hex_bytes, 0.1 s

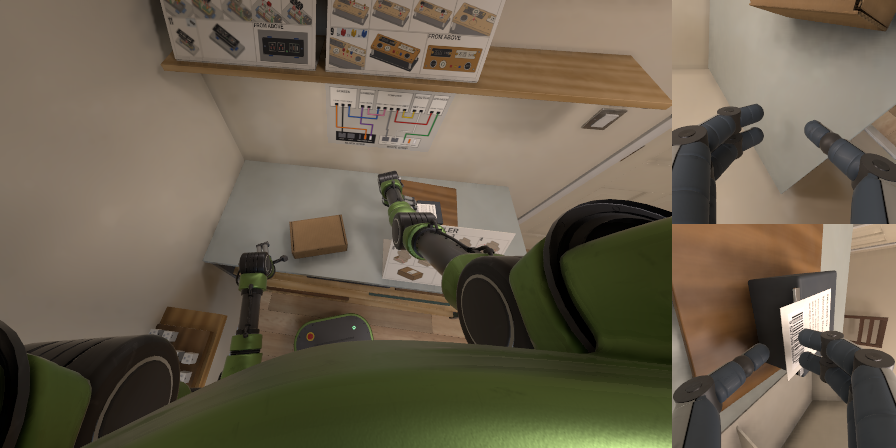R 344 896 548, 80 59 -7, 59 -81 -5, 26, tips 0 -22 146, 12 21 146, -12 20 146. L -281 859 321, -23 67 71, 21 74 -64, 36, tips 0 27 145, 12 -26 146, -12 -25 146. Base. Camera 985, 0 89 46, 100 0 0

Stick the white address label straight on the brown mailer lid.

7FC80980A800800800CBF800800800800800800800800800800800800800800800B71800800800800800800800800800800800800
